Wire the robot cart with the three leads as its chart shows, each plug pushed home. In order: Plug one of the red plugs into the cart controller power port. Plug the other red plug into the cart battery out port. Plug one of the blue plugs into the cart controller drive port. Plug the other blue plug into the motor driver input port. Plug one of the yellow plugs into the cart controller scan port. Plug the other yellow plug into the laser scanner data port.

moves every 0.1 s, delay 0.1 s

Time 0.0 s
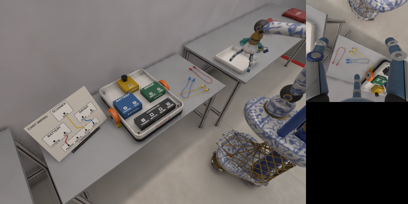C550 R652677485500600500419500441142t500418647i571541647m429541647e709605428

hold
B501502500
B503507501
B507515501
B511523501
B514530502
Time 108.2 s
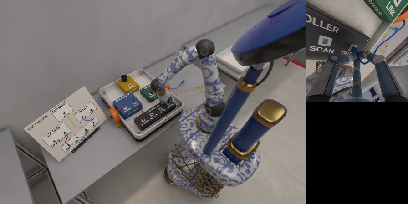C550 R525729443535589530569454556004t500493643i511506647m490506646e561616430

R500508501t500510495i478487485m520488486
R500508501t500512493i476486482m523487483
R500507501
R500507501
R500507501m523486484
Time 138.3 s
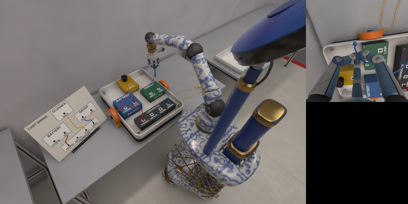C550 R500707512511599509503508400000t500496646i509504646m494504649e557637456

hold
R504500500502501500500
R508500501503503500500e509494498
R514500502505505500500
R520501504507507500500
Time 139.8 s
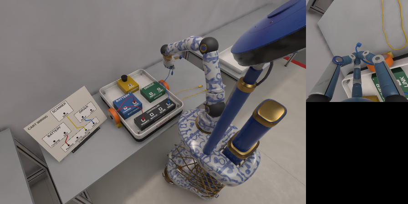C550 R534715519524588542465548420000t500496646i509504646m494504649e570620442

R529526503507507500500
R528526503507507500500
R527526503507507499500
R525526502507506499500
R520525501506505500500
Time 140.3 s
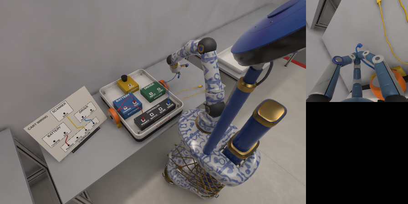C550 R550729521530581550455558432000t500496646i509504646m494504649e568621444

R515524500504504500500
R509524499e494511512
R505524498502501499500e493513513
R502523498
R500522497
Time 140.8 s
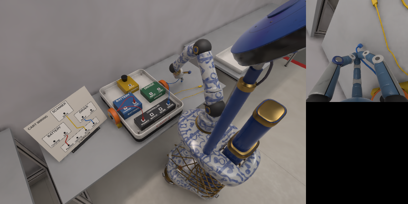C550 R557742521534578553451563439000t500496646i509504646m494504649e564627449

R499521497
R499518497
R499516497
R499514496
R499514496
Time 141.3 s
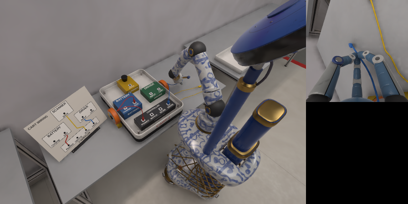C550 R557753519534577553452563440000t500496646i509504646m494504649e559633454

R498513496
R498513496
R499512497
R499510498
R499507498
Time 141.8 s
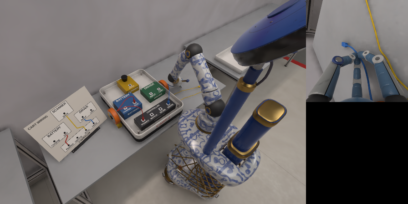C550 R556760517534577553452563440000t500496646i509504646m494504649e556638456

R499504498
R500503499
hold
R500501500
hold
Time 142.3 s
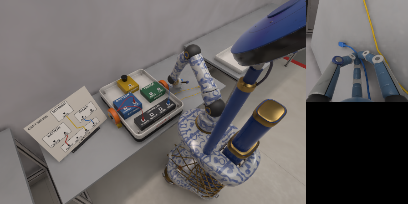C550 R556763517534577553452563440000t500496646i509504646m494504649e555639457

hold
hold
R500501501
R499503503
R499504504
R499503504m517490489
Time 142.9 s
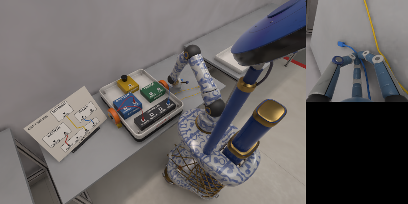C550 R555764518534577553452563439000t500496646i509504646m494504649e555640458

R500502502t500504497i492496495m511493492
Rt500496499i499500498m501499495
Rt500490500i503503500m494503497
Rt500490501i504503501m493504498
Ri505503501m494504498
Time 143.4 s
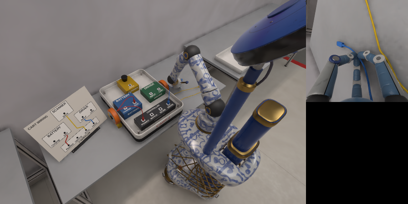C550 R555765518534577553452563440006t500490646i510506646m491505647e554641459

Ri503502501m496502500
Ri501501500m499501500
Rt500497500i502501500m498502501
R500499500t500494500i505503500m496503501
Rt500497500i502501500m498501500
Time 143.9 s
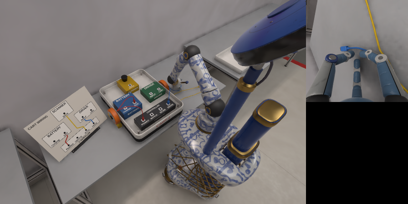C550 R555765518534577553452563440017t500483647i514508646m486508646e554641459

R500498500t500494500i506503500m494503500
R500496500t500493500i507504500m493504500
R500495500t500493500
R500495500
R500496500
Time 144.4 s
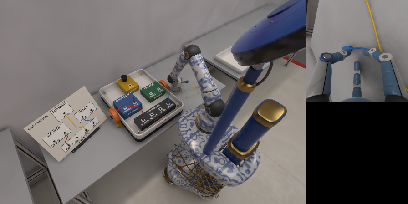C550 R555763518534577553452563440036t500474647i522513647m478513647e555640458

hold
R500499500
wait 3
R500497500
R501494500
R502492500500497500500
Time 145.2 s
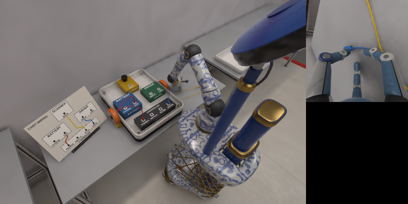C550 R555762518534577553452563440038t500473647i523513647m477514647e555639457

R503491500501492499500
R504493501502487499500
R506497501502482498500
R507499501502480498500
R507500500502479498500
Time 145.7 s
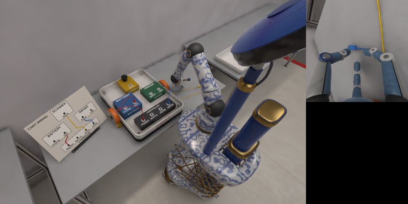C550 R557758519525576560465565433038t500473647i523513647m477514647e558635455

R507500500502478498500
R507500501503478498500
R507499501503479498500
R506500501502481498500
R504500501502485499500e526501507
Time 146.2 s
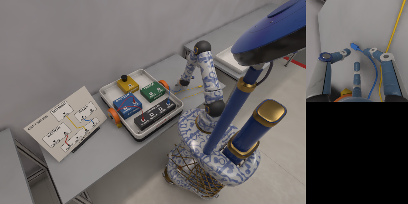C550 R560758519503572569495569428038t500473647i523513647m477514647e569634458

R503500501501491500500e522501505
R502499501501495500500
hold
Re505500502
hold
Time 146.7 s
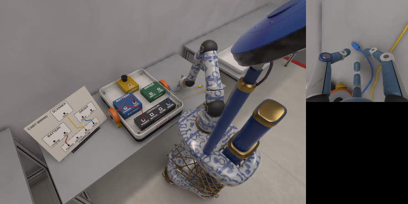C550 R561758520493571570507571429038t500473647i523513647m477514647e577634460

hold
hold
R500502506
R500504512
R499505517e506508507
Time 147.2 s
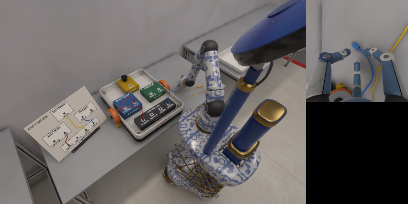C550 R561758521493571570507571430038t500473647i523513647m477514647e578635461

R499507520500499500500
R499509519
R499510514
R499510508e505512509
R500510502e506510508
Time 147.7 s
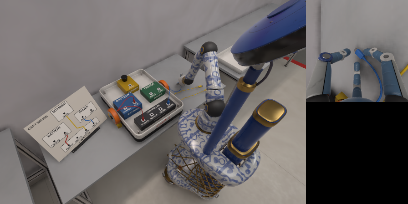C550 R560763530493571570508571429038t500473647i523513647m477514647e580640466

R501507500e504507505
R500504500e502505503
hold
R500502500
Rm499503501
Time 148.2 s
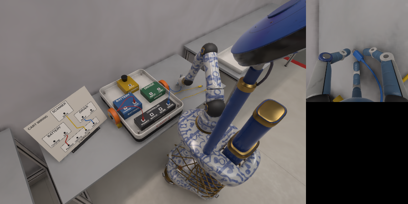C550 R560765531493571570508571430036t500473647i523512646m477512646e582643468

Ri501503501
hold
Rm499504501
Ri501504501
R500503500m498505501
R500505500t500503500i498502501m502502501
Rt500506500i496500501m504500501
Ri496500501m504500501
Rt500506500i496500501m504500501
Rt500506500i496500501m504500501
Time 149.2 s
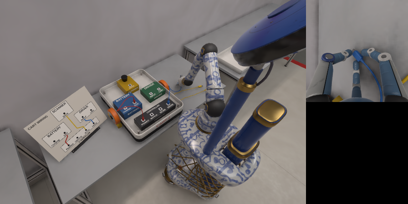C550 R560766531492571570507571430026t500478647i519509646m481508646e582644468

Rt500505500i496500501m504500501
Rt500506500i495500501m505500501
Rt500505499i495500500m505500500
Rt500506500i499502500m501502500
Rt500505500
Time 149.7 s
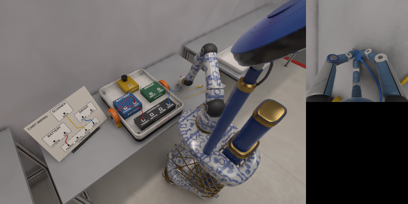C550 R561766531493571570507571430014t500487646i515506647m485506647e582644469

Rt500504500
Rt500503500
Rt500503498i495499498m506499498
Rt500506497i490497496m510497496
Rt500508495i487495494m513495494
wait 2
R500500499t500510495i483493491m517493491
R500498499t500512493i480491488m521491488
R499493499499501501500i479491488e504494496
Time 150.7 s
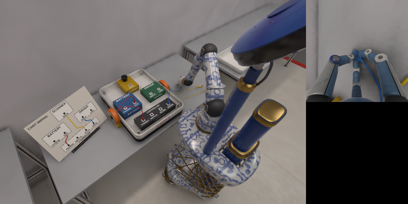C550 R561767531493571570507571430009t500493645i514506646m486505646e582644469

R499487498499503502500e508490494
R498478496499508505500t500508495i478491487m521491487e509483489
R496470494498514510500t500507496e504476482
R493461491497522516500
R491454488497529521500
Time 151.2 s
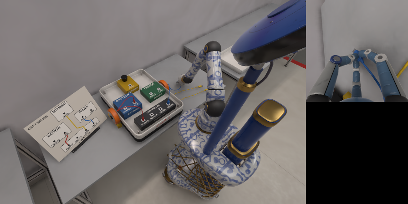C550 R560758529495572570493569428006t500496643i514505646m486505646e585637464

R490452485497533523500i478492487m522492487
R490452485497536524500
R488451483498539526500
R486451481500542527500
R484453479501544527500t500506497i477492486m523492486
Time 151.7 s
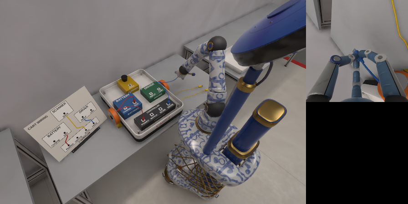C550 R555733521505575566428549450006t500496643i514505646m487505646e581619443

R482455478502544527500
R481458476504545526500
R480460475505546526500
R479461474506547525500i476493486m523493486
R479462474507547524500
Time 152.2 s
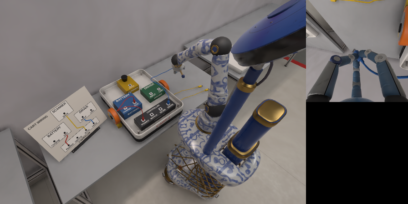C550 R546709509519578560403504526006t500496644i514505646m487505646e578610424

R478465475509546523500
R476469475511546522500t500505498i477494487
R472477475512545521500
R467486475513545520500i476495486m524493486
R462496474514545519500
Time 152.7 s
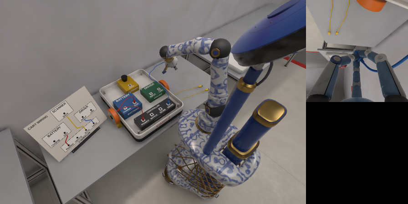C550 R534692495532580551461462584006t500496644i514506646m487506646e574609419

R458505474515544517500
R456511474516542516500
R456516476516538514500t500510494i479490488m520490488
R460521478513530511500
R464526480509522508500
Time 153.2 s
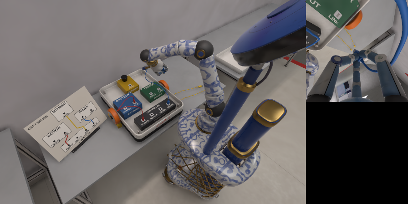C550 R513695480544579542541440569006t500496644i514506646m487506646e556617427

R468532482506514505500e468523511
R470538484504507503500
R475540487502503502500
R481539490
R488532494
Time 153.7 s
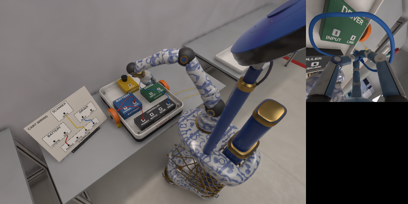C550 R496713471548579539561438550006t500497644i514505646m487505646e539629431

R494525497
R498516498
R499509500
R500504500
hold
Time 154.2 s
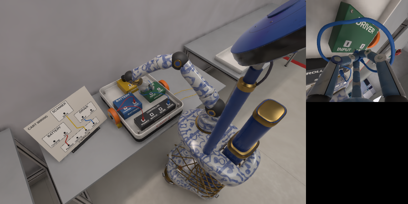C550 R492725469548579539561438550006t500497644i514505646m487505646e533635433

hold
hold
hold
R500505499500499501500
R499510498500499502500
R499513497500498502500
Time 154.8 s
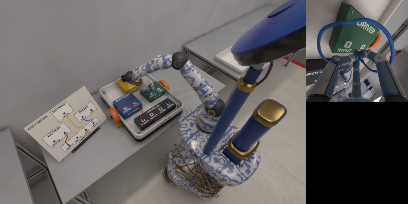C550 R492726469547579539561439550006t500497644i514505646m487505646e533635433

R499513498500498502500
R500510499
R500507499
R501505500
R502504500
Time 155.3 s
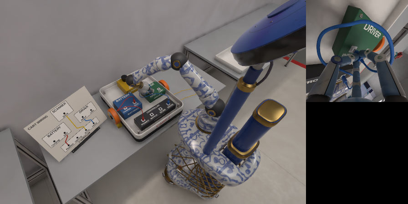C550 R492732468544580540562440551006t500497644i514505646m487505646e532636433

R501503500
R501503500
R500504500
R500504500e500503504
hold
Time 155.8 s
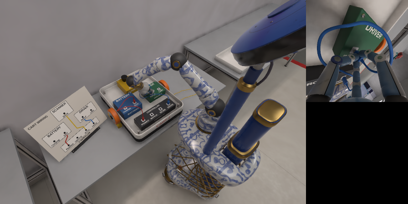C550 R492733468544580540562440551005t500497643i514506646m487506646e531637433

hold
hold
R501504501
R501505501
hold
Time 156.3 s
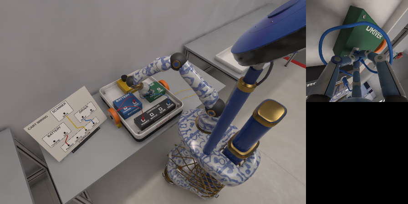C550 R492734468544580541562440551005t500497643i514506646m487506646e531638434

hold
R501502501t500503497i485493491m515493491
R501501501t500492501i495498497m505499497
R501500501t500484503i502503500m498503500
Rt500487504i500502501m500502501
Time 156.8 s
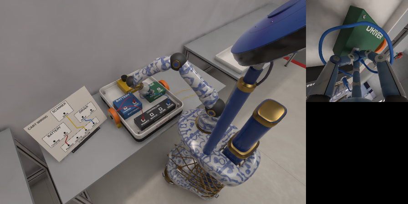C550 R492734468544580540562440551009t500494643i514506646m486506646e531638434

R500500500t500487503i504505501m496505501
Rt500494501m496505501
Ri503504500m496504500
Ri501501500m498501500
Rm500499500
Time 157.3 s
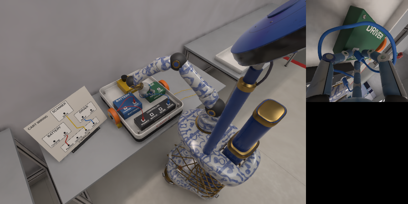C550 R492734468544580540562440551027t500479647i518511647m481512647e531638434

hold
Ri500499500
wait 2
R502497501498500502500
R503494502497500504500
R504492503495500506500
R504491503493500507500t500503500i497498500m503498500
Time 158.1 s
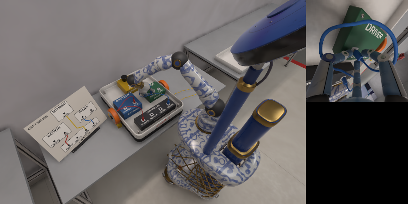C550 R493733468542582538563443553026t500479647i519511647m482511647e534636434

R505491503494500506500t500505500i495497500m505497500
R504493502496500505500i495497500
R501496501497500503500t500505500i494497500m505497500
Rt500505500i495497500m505497500
R499500500t500505500i494497499m505497500
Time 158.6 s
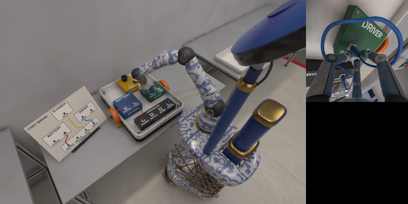C550 R494729469533589531568455557016t500484647i514508647m486508647e541630436

Rt500504499i494497497m505497498
R499500499t500510495i485491492m513493493
R499500499t500516491i479487486m519489487
R498500499t500515492m517490488
R498501499t500513493i481488488m516491489
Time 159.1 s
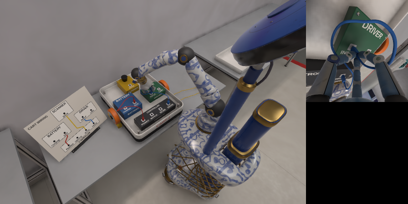C550 R493729469533589531568455557006t500488646i510507647m491505646e541630436

R498503499
R499505499t500514492i479487485m519489487
R500506500t500515492i477485483m521487485
R500508500t500516491i475483481m523485483
R500509501t500513493i475483481m523485482
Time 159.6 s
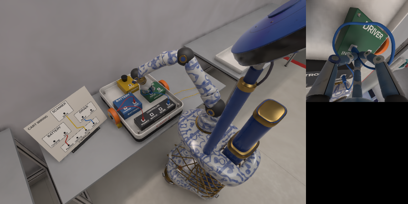C550 R493730468533589531568455557004t500494643i510508647m491507647e540631436

R500508501
hold
hold
R501503501
R501499501
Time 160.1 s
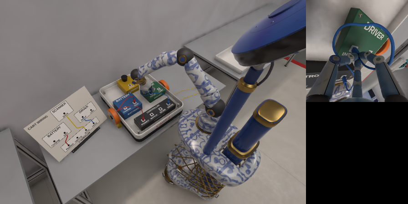C550 R493731468534589531568454557004t500495643i510509648m491507647e539632436

R501497501
R501495501
Rt500512493i477484482m522486483
Rt500512493i478486484m520489486
Rt500506496i485491489m513495491
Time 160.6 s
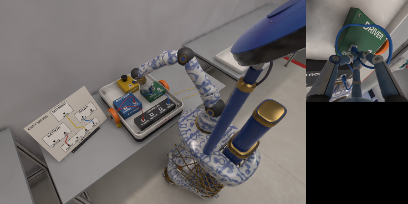C550 R493730469533589530568455558001t500493645i509505647m493502645e540631436

R500499500t500495500i498499496m500502498
Rt500488502i508505499m490508501
Rt500486503i510506500m489510502
R500499499t500488502i510507501m489509502
R500499500t500496501i505503501m495504502
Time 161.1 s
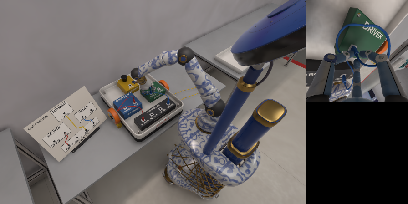C550 R493730469533589530568455557021t500481647i516509646m484509646e540631436

Rm499501501
Rt500501500m501499500
Ri499500500
hold
Rt500498500i502501500m498501500
R500498499t500494500i505503500m495503500
R500495499
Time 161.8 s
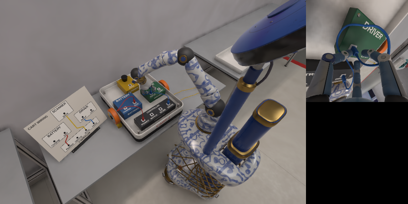C550 R493729469533589531568455557028t500478647i519511647m481511647e540631436

R499490499
R498484499
R497475498e507493497
R498468497e509491496
R501466498499499499500
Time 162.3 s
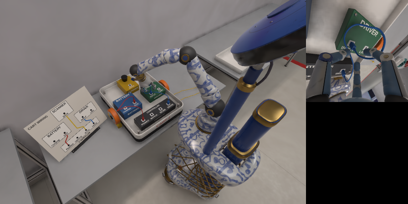C550 R492721468533589531568455558038t500473647i523513647m477513647e542628434

R504468500498496498500
R512476503496491495500
R522486506494485492500
R533498510491479489500
R542507513489474487500
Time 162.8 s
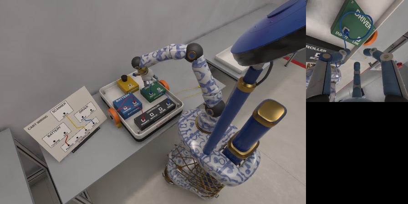C550 R498708469535589530553454571038t500473647i523513647m477513647e549622432

R549514516487470485500
R553517517485468483500e524494508
R553518516484468483500e523496509
R551518516484469483500e521496508
R553518516483469483500
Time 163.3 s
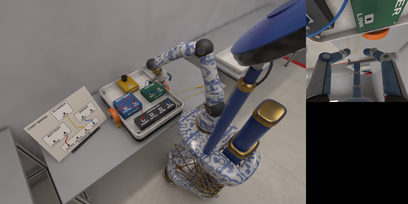C550 R525716478543585531493469595038t500473647i523513647m477513647e561618435

R554520517482468483500
R555522518481467483500
R555524517480468483500
R553526517481470483500
R552527516481471483500e516510521
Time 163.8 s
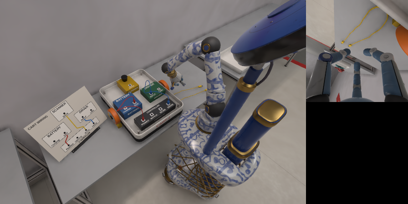C550 R555728487550581530436511576038t500473647i523513647m477513647e571618440

R552529516480470483500
R554530517479470483500
R553530517478471484500
R551529517479472484500
R550529516479473485500
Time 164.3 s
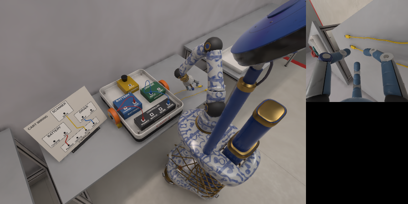C550 R583744497558576530418554521038t500473647i523513647m477513647e579625452

R547529515480474485500e517523524
R539525513483479487500
R529519510488484491500
R518512507493490494500
R511507504496495496500
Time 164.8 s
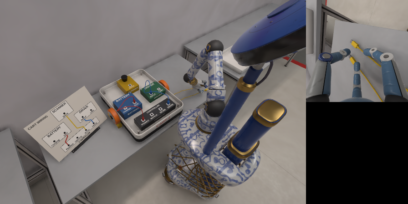C550 R604757503562572531433569473038t500473647i523513647m477513647e587635462

R505503502498497498500
R502501501
hold
hold
R500500500
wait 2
R504502502
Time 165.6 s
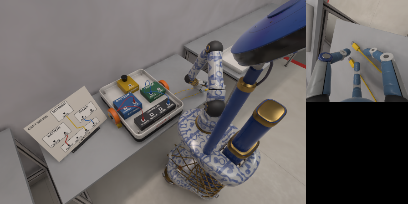C550 R606758504563571531436570468038t500473647i523513647m477513647e587637464

R510504505500501500500
R515506508
R518508510500502500500
R517510509
R513511507
